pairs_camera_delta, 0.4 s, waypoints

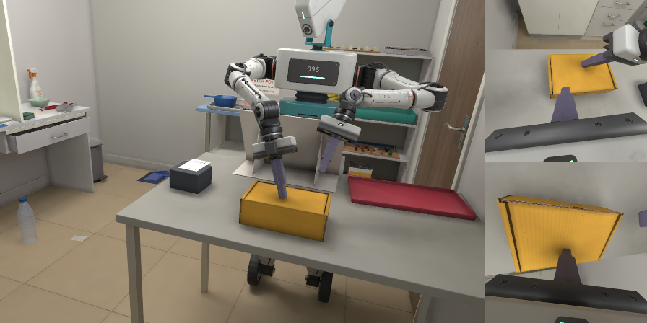R 121 99 1042, 17 98 -7, 91 -18 -36, 0. L 253 24 1098, -40 90 -15, -91 -37 19, 0. Base. Camera 531, 6 -94 -33

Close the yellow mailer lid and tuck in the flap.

R: position x=+1 y=-2 z=+1 rotation rx=+0.7 ry=+0.0 rz=+0.1 | L: position x=+3 y=+14 z=-44 rotation rx=+10.4 ry=-0.8 rz=+11.4 | base forward=+0 left=+0 turn_left=+0.0
